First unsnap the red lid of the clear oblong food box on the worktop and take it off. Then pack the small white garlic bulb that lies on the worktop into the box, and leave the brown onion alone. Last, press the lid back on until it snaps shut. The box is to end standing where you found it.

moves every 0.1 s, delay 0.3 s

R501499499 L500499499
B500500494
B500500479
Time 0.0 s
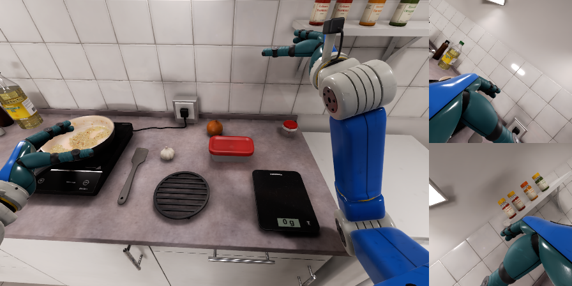C541 R538531366436508576575486565096t515488623i521606624m504606625e580606293 L421570328568507573573509432096t515512623i521394624m504394625e402626214

B500500463
B500500455
L503498499 B500500458
B500500471
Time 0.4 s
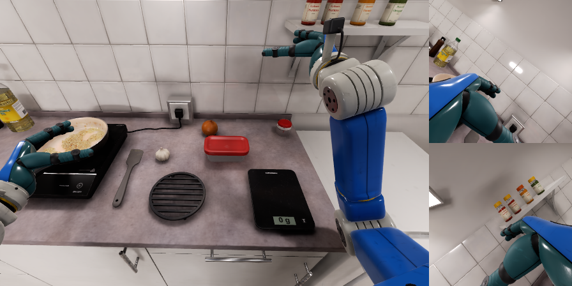C541 R538531366436509576575486565096t515488623i521606624m504606625e579606294 L421571328568507573573509432096t515512623i521394624m504394625e403626213

R499498498
hold
hold
hold
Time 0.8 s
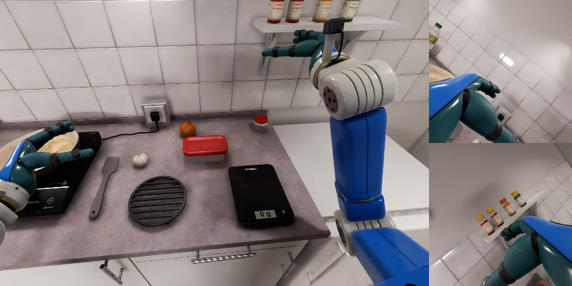C541 R538531366436508576575486565096t515488623i521606624m504606625e579606293 L421570328567507573573509432096t515512623i521394624m504394625e402626213

hold
L501498499
hold
hold
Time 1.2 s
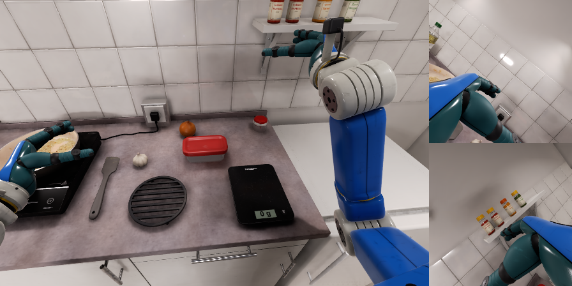C541 R538531366436509576575486565096t515488623i521606624m504606625e580606293 L421570328568507573573509432096t515512623i521394624m504394625e402626214

hold
Ri500501500
Rt500495498i500507497m500503498
Rt500487494i500513494m500511494
Rt500481488i500523485m500518488
Rt500481486i500521484m500519486
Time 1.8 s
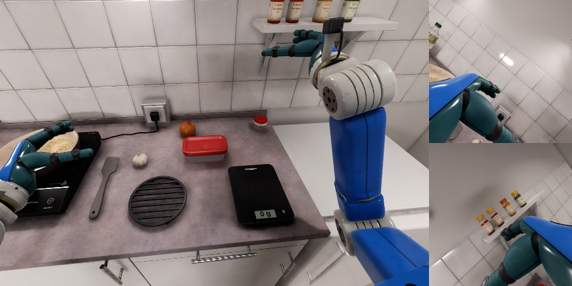C541 R538531366436509576575486565096t515488623i521606624m504606625e580606293 L421570328568507573573509432096t515512623i521394624m504394625e402626214

Rt498489490i500511490m500512490
Rt500494494i500504495m500507494
hold
Ri500500499
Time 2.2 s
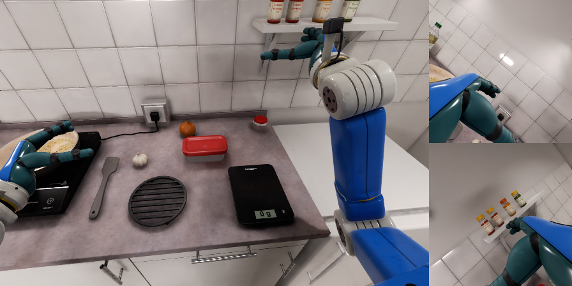C541 R538531366436509576575486565096t515467610i521628610m504626612e580606293 L421570328568507573573509432096t515512623i521394624m504394625e402626214

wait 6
R501498498
R501497497
hold
hold
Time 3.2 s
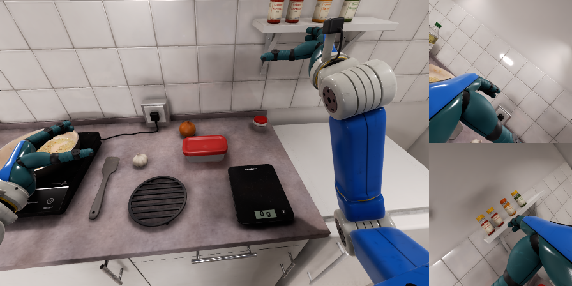C541 R538531366436509576575486565096t515463607i521630607m504630608e580606293 L421570328568507573573509432096t515512623i521394624m504394625e402626214

hold
R496503501498498497500t500505504i500495504m500495504 L505501505499502501500
R491507504497495493500 L510504513498505502500
R487511506495493489500t500504504i500496504m500495504 L515508521497508503500
R484513507494492486500t500503503i500496504m500496504 L518509525497509504500
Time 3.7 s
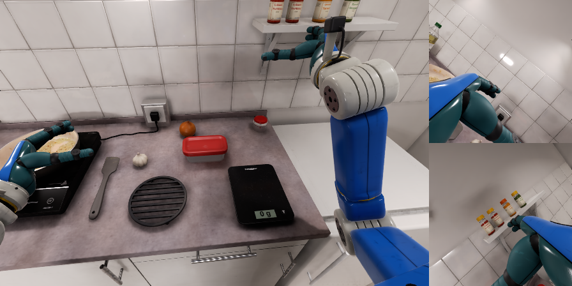C541 R538531365436509576575486565096t515463607i521630607m504630608e580606293 L421570328568507573573509432096t515512623i521394624m504394625e402626214

R482515508493491485500i500496504m500496504 L520510526497510504500
R481515508493491486500t500503502 L520509526497510504500
R482514507493491486500t500503502i500498501 L520509526497510504500
R481514507494491485500t500501501i500497502m500498501 L520510526497509505500
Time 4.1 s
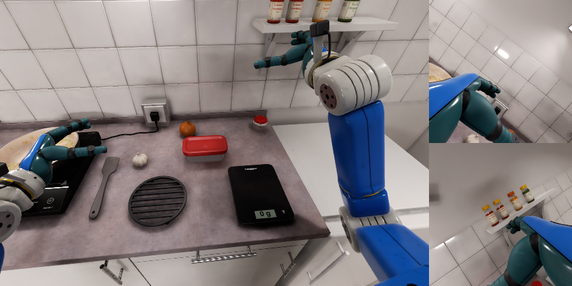C541 R533536368432523569567480572096t515469611i521624612m504624613e583603294 L427574335574512566565509425096t515512623i521394624m504394625e398624221

R482515508494491485500t500501500i500499500m500499500 L520511526496509505500
R481516508493491486500t500501500i500498501m500499500 L520511526496510504500
R481518508493491486500i500501499m500501499 L520512526497510504500
R481520508493491485500m500501500 L519513525497509504500
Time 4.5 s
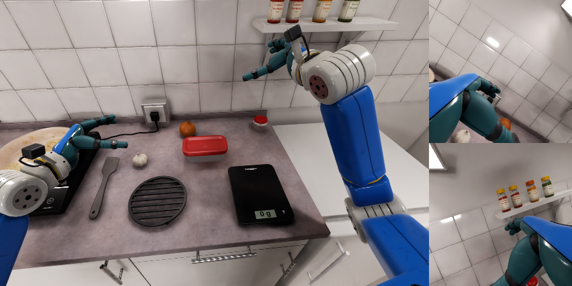C541 R524543371431544557552475582096t515472614i521620615m504621616e585598297 L435579346582519554554509416096t515512623i521394624m504394625e393620233

R481522508493491485500e499485509 L518514524497509504500
R481524508493491486500 L518515524497509504500
R481527507493491486500 L518518523497508504500
R480531507494491486500 L518519522497508504500
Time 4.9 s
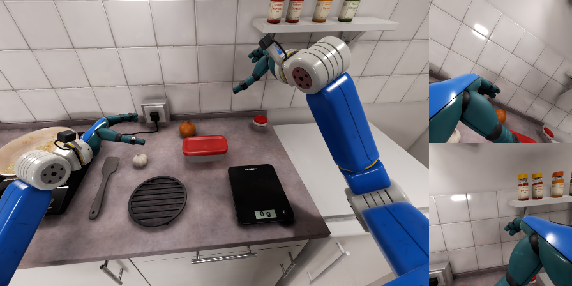C541 R516552374435563543535474590096t515473614i521620615m504621616e584592301 L444585357587527541541508409096t515512623i521394624m504394625e390615245

R480536507494491486500 L517521521497508504500
R481541508493491486500 L515523520497508504500
R482545507493491486500 L514525518497507503500
R484548506494492487500 L514526517498507503500
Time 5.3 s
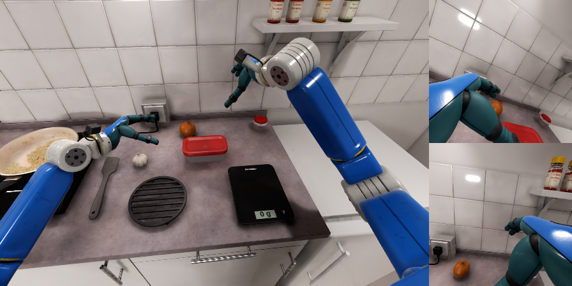C541 R509565377446579528518478596096t515473614i521621615m504621616e582588304 L451593366590533529529505404096t515512623i521394624m504394625e391611256

R485548505495493488500 L514526516498507503500
R486548505495493489500 L513525516498506503500
R487541505496494491500 L511522513498505503500
R490531503497495493500 L509517510498504502500
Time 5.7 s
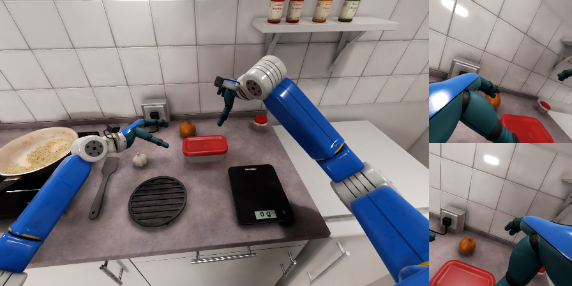C541 R501584380460591514502486599096t515473614i521621615m504621616e578589306 L457604374591538517517503402096t515512623i521394624m504394625e395610264

R494516501499497496500 L506509505
L502501501500500501500
hold
L500497498
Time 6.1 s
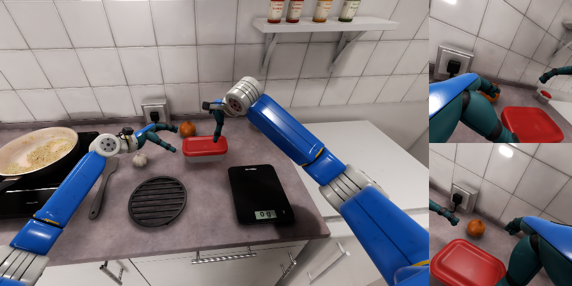C541 R496602382472596505492492599096t515473614i521621615m504621616e572591306 L462614380591542508509500400096t515512623i521394624m504394625e401609271

hold
hold
hold
L501497499
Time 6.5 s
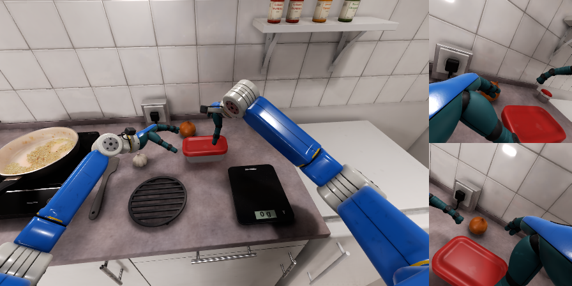C541 R496604382473596505491492599096t515473614i521621615m504621616e572591306 L462615380590542508509500400096t515512623i521394624m504394625e402609272

hold
hold
hold
hold
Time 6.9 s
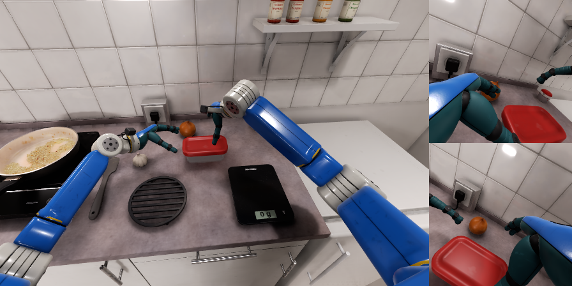C541 R496604382473596505491493599096t515473614i521621615m504621616e572591306 L462615380590542508509500400096t515512623i521394624m504394625e402609272

Le492492502
Le484484504
L500498498e481480504
Le483479505
Le486480505
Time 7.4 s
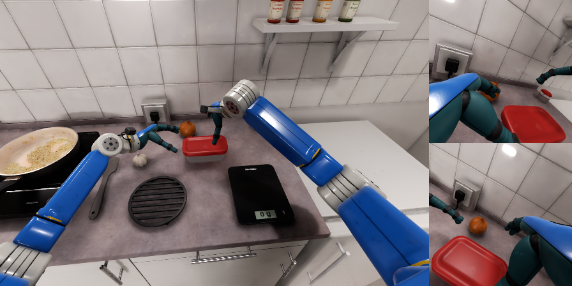C541 R496604382473596505491493599096t515473614i521621615m504621616e572591306 L462614380590542508509500400096t515512623i521394624m504394625e401608272

hold
hold
hold
R497507499t501503503i500496504m500494504 L504508499
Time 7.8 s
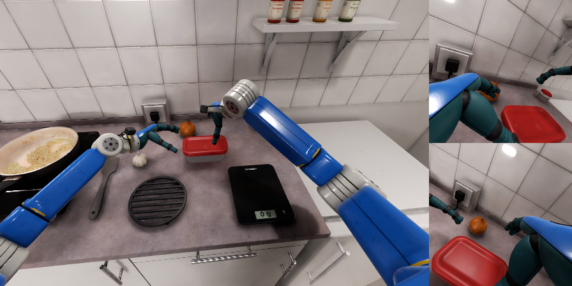C541 R496604382473596505491492599096t515473614i521621615m504621616e572591306 L462614380590542508509500400096t515512623i521394624m504394625e393599273

R492516498499500499500t501505503i500496503 L508518499t500499500i500501500
R487526498i500494504m500494504 L513527499m500501500
R485529499i500494504m500495503e490509497 L516529500
R488527499t500501501i500495503e492508497 L517524500
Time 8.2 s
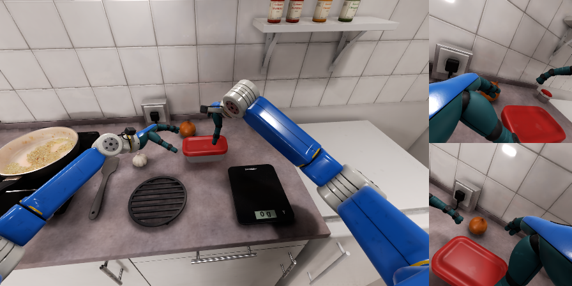C541 R495605382473596505491492599096t515474615i521620615m504620617e572591306 L462615380590542508509500400096t515512623i521394624m504394625e393599274

R491521499t500501501 L518516500
R495517499t500503502 L518510500500500500500
R496515499t500502501i500499500 L518508500
R497512499t500503501i500497501m500498501 L515506500
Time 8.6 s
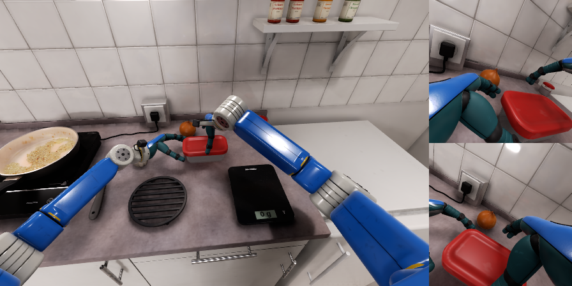C541 R490616382474597504491494599096t516479618i521613621m504613622e568595305 L468627380590542508509500400096t515511623i521395624m504395625e399605274

R498509499i500501500m500500501 L512505500
R499504499i500501500m500501500 L507502500
Rm500501499
hold
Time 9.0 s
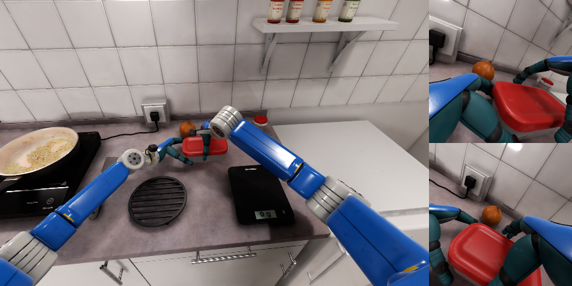C541 R488623382474597504491494599096t515481619i521610621m504612622e566598304 L475631381590542508509500400096t515511623i521395624m504395625e404607275

Rt500503502i500494503m500494503 Lt500491501i500507501m500505500
Rm500495503 Li500509501
Ri500494503m500495503 Lt500492501m500505500
Rt500503502i500499500m500495501 Lt500494500i500505500m500505500
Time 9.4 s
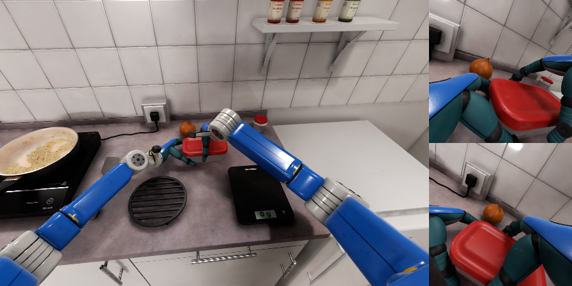C541 R487625382474597504491494599096t515483620i521611621m504612622e566598303 L477632381590542508509500400096t515511623i521395624m504395625e405607276

Rt500503502i500501500m500495501 Lt500494500i500505500m500505500
Rt500499499m500495500 Lt499500500i500505500m500505500
Rm500496500 Lt500501500i500505500m500505500
Rm500496499 Li500505500m500505500
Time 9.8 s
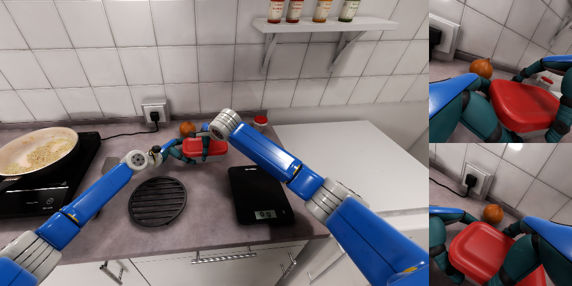C541 R487625382474597504491493599096t515485622i521607624m504606625e566598303 L477632381590542508509500400083t515501624i521405625m504401625e405607276

Rm500496500 Li500505500m500505500
Rt500499500m500495500 Li500501500m500505500
Rm500495501 Lm500505500
R500499499i500499500m500499500 Lm500505500
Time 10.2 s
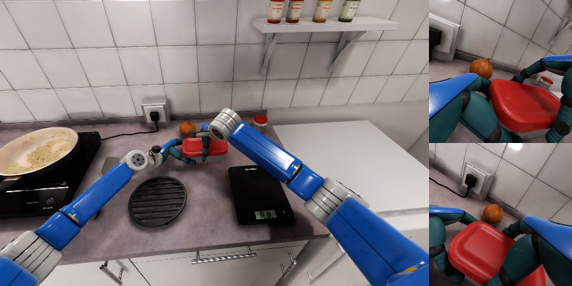C541 R487625382474597504491493599096t515484621i521607624m504600625e566598303 L477632381590542508509500400077t515501624i521411625m504407625e405607276

Rt500508502i500494502m500498500 Lm500505500
Rt500517504i500489503m500495500 Lm500501500
Rt500523505i500486504m500492500 Lt500486501i500507500m500503499
Rt499519504m500492500 Lt501475500i500515499m500506499
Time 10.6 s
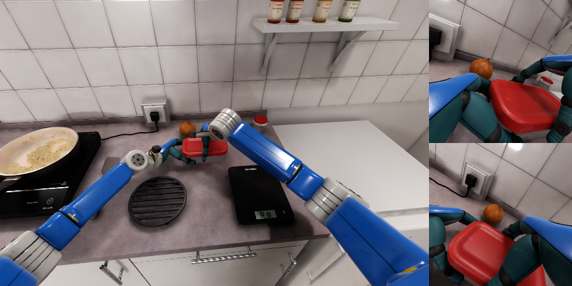C541 R487625382474597504491493599096t516483621i521606624m504596626e566598303 L477632381590542508509500400074t515502624i521412625m504413625e405607276

Lt502466498i500520498m500510498
Rt500519503
Rm500492500 Li499521498m500512499
hold
Rt499515502i499485503m500489499
hold
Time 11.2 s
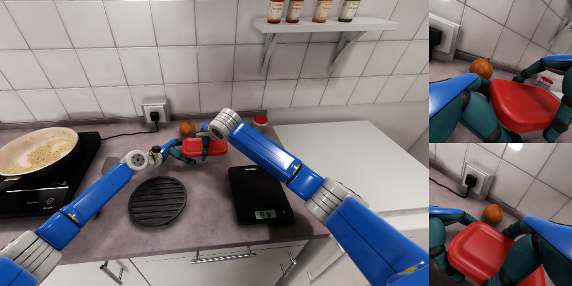C541 R487624382474596504491494599096t516489623i521604625m504597626e566598304 L477632381590542508509500400070t515499624i521414625m504414625e405607276

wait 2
R501499500500501501500
R501498501500501503500
R501497501500500504500t498512502i499485504m501486500
R500497500501500504500
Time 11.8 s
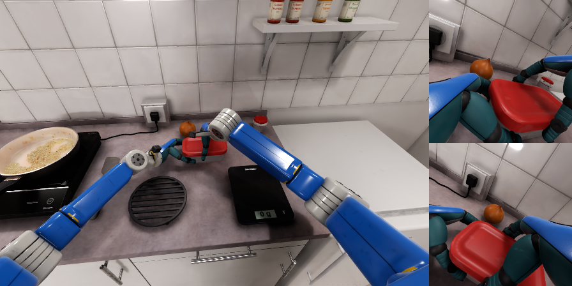C541 R487625382474596503490494599095t516492623i521604624m504599625e566598303 L476632382590542508509500400070t515499624i521414625m504414625e405607276

R500496500501501504500
R500495500500501504500
R500495499500500503500
R500494499500500503500
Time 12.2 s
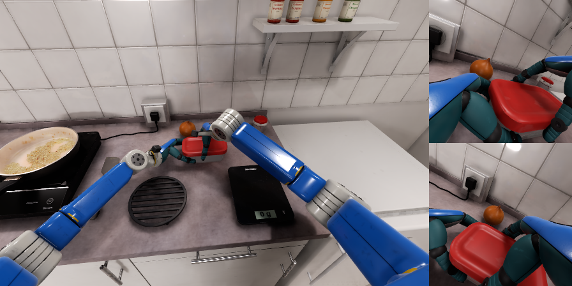C541 R487624382469595503491493599096t516490623i521605624m504598626e566599302 L476632381590542508509500400070t515499624i521414625m504414625e405607276

R500492499500500503500
R501489499500500503500 Lt500476499i500516499m500509498
R502486500 Lt499492501i500505500m500503500
R505483499500500502500 Lt499501500i500499500m500499500
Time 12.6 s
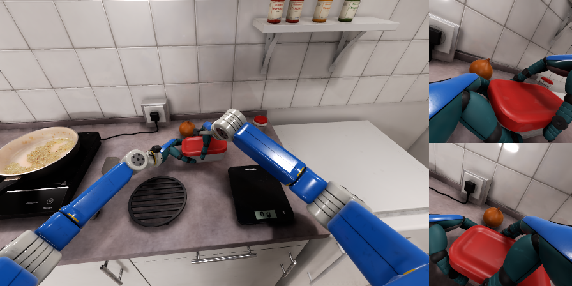C541 R486623382465593503492494599096t515490623i522603625m503599626e567600302 L477632381590542508509500400069t516499624i521414625m504415626e405607276

R514476500t499517503i499484502m502480498 L500498499t500503500i500497500m500497500
R525470501t499521505i499483502 Lt501504500i500495500m500495500
R537472502 L499497499t501510499i500485500m500482499
R546481502t500525505i499489501m501484499 L498496499t500510499i500483499m500481500
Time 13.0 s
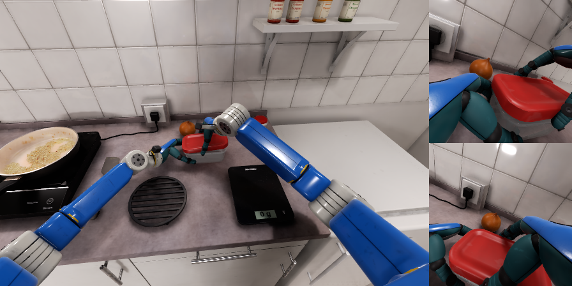C541 R488617382462592503492493599094t515490623i521601626m504598626e568599302 L477632381590542508509500400073t515501624i521413625m504414626e405607276

R553491503 L493493498m500487500
R555498503e534495487 L487489497i500497499e489494498
R555501503 L479484496500499500500
R555501503 L472479495499497501500t499494502i500505501m500505500
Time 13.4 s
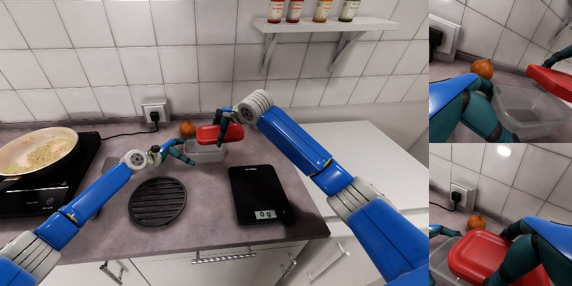C541 R504608383462592503492493599096t515486622i521597626m504596626e577596302 L476632381590542508509500400096t516512623i521395625m504395626e405607276

R555502503 L470477493498491503500t499491502i500505501
R553501503 L473477490497487505500i500504500
R546500503 L479480488496484506500t500496500i500499499m500504500
R536500502 L482483489496483506500m500504500
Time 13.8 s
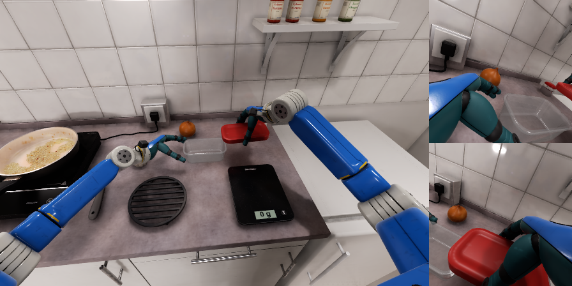C541 R526609385461592503492493599095t515487623i521598626m504597626e591595295 L466625380589544511513499401096t515510624i521400626m504396626e397604273

R521500501 L480486490496482505500
Rt501524505m500483499 L476489489496482506500
L474492488496481506500
L473494487496482506500t500496501i500494499
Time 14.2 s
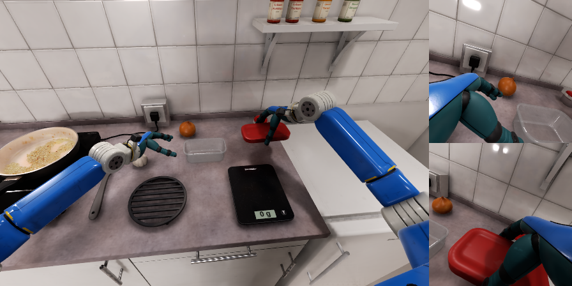C541 R544610387461592503492493599095t515487623i521598626m504597626e600593290 L457618377581552528535496406085t515504624i521405627m504401626e386598268

L472496486496482506500t499500500i500495498
L471497486496482506500t500501500
L471498486495482507500t500501500i500500499
L471498486495482507500t500495501i500501501m500502500
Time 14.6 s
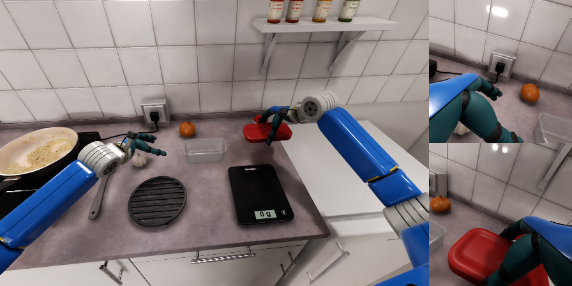C541 R544610387461592503492494599096t516487623i521598626m504597626e600593290 L445616372567560544559495419085t515502625i521402627m504402626e386603261

L471499486495482506500t500501500i500502500m500501500e498499498
L471499486496482506500t500498500e498498499
L475499488496485506500t500495500i500504500m500501500
L481499491497489505500t500490501i500505501m500502500
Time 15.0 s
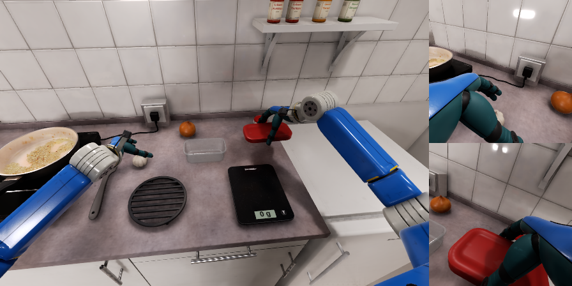C541 R544610387461592503492494599096t516487623i521598626m504597626e600593290 L432615367547568555578497437084t515501625i521401626m504403626e385604257

L490499495498494503500t500504500i500499500m500499500
Rt499524505i498489502 Lt500507499
hold
L500499499500500500500
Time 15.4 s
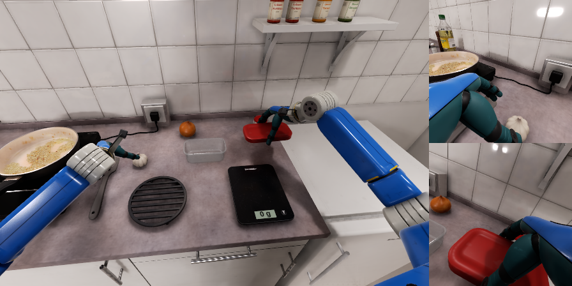C541 R544610387461592503492493599096t516487623i521598626m504597626e600593290 L422616363531574560589500454075t515496626i521406626m504404626e384604256

hold
L501502500t500495500i500503500m500504500
L503509503t500495500
L504517506i500503500m500504500
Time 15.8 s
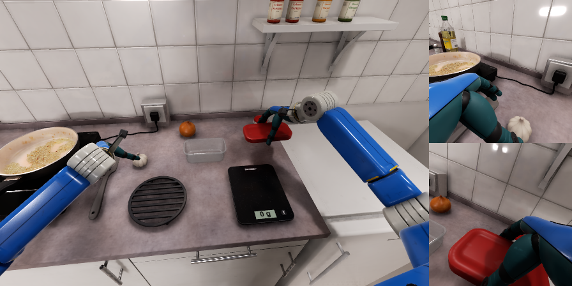C541 R544610387461592503492494599096t516487623i520598626m503597626e600593290 L422616363530574560589500455086t515503624i521403626m504403626e384604256

L505522508500499500500i500499500m500500499
Rt498524505 L506521509t500493500i500503500m500502499
L506517508t500498500i501500500m500501500e508505506
L505514508t500494500i500504500m500503500
